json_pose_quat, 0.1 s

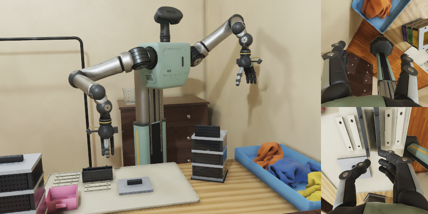R 167 -535 141, 0 1 -100, -81 59 1, 18, tips 0 -18 145, 23 17 147, 0 17 146, -23 17 147. L 482 202 445, 0 0 -100, 0 -100 0, 126, tips 0 76 145, 23 -74 147, 0 -74 147, -23 -74 147. Base. Camera 1373 -1314 607, -71 68 -17, 69 72 -3
{"right": {"position": [0.167, -0.535, 0.141], "rotation": [0.003, -0.454, 0.891, 0.006], "gripper": 0.018, "thumb": [0.000, -0.018, 0.145], "index": [0.023, 0.017, 0.147], "middle": [0.000, 0.017, 0.146], "ring": [-0.023, 0.017, 0.147]}, "left": {"position": [0.482, 0.202, 0.445], "rotation": [0.000, -1.000, 0.000, 0.001], "gripper": 0.126, "thumb": [0.000, 0.076, 0.145], "index": [0.023, -0.074, 0.147], "middle": [0.000, -0.074, 0.147], "ring": [-0.023, -0.074, 0.147]}, "base": [0.000, 0.000, 0.000]}

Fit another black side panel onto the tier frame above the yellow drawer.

{"right": {"position": [0.133, -0.565, 0.126], "rotation": [0.003, -0.468, 0.884, 0.001], "thumb": [0.000, -0.019, 0.145]}}
